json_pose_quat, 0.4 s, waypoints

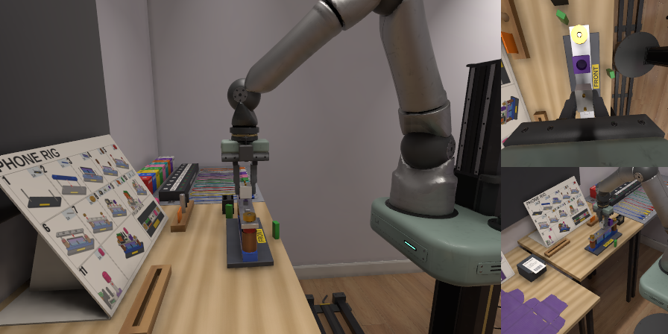R 502 -3 939, 0 0 -100, -100 0 0, 27. Base. Camera 548 654 1129, -9 -98 -20, -100 9 -1
{"arm": {"position": [0.502, -0.003, 0.939], "rotation": [0.000, -0.708, 0.706, 0.000], "gripper": 0.027}, "base": [0.000, 0.000, 0.000]}

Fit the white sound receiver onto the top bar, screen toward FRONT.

{"arm": {"position": [0.501, -0.004, 0.937], "rotation": [-0.001, -0.705, 0.709, 0.001], "gripper": 0.001}}
